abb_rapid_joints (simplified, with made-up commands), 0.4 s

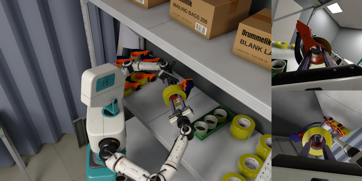R joints 104 48 -88 102 -2 37 -108, 450 28 283, 0 100 -1, -82 -1 -57, 44. L joints 94 62 -76 99 -9 54 -32, 450 86 279, -1 -100 -1, -81 0 58, 44. Torso joints 389. Base. Camera 140 -1025 1301, 6 75 -66, 99 -10 -3
T_ROB_R: MoveAbsJ [104.4,48.2,-88.4,101.6,-2.1,37.0,-107.7], v10, fine, tool0;
T_ROB_R: g_MoveTo 44.3;
T_ROB_L: MoveAbsJ [94.1,61.6,-75.6,98.6,-8.8,54.5,-32.5], v10, fine, tool0;
T_ROB_L: g_MoveTo 44.2;
Set_torso [389.0];
Set_base [0.0,0.0,0.0];

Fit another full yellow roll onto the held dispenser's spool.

T_ROB_R: MoveAbsJ [103.8,51.0,-87.9,102.2,-2.3,38.9,-107.7], v50, fine, tool0;
T_ROB_L: MoveAbsJ [93.9,62.0,-75.4,99.2,-8.4,53.8,-32.7], v10, fine, tool0;
T_ROB_L: g_MoveTo 58.2;
